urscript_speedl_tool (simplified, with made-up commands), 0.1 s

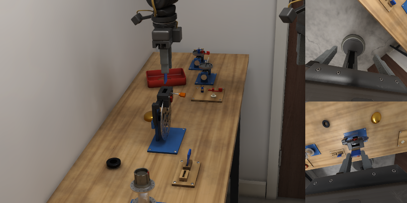R 12 476 1238, 0 100 0, 24 0 97, 29. L 332 390 954, 0 100 0, -19 0 98, 110. Camera 719, -2 43 90, 100 6 0

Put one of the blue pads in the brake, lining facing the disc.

right: speedl(in_tool([0.000, 0.010, 0.009, 0.00, 0.00, 0.00]), a=5)
right: rq_move(255)
left: speedl(in_tool([0.000, 0.000, 0.000, 0.00, 0.00, 0.00]), a=5)
left: rq_move(0)
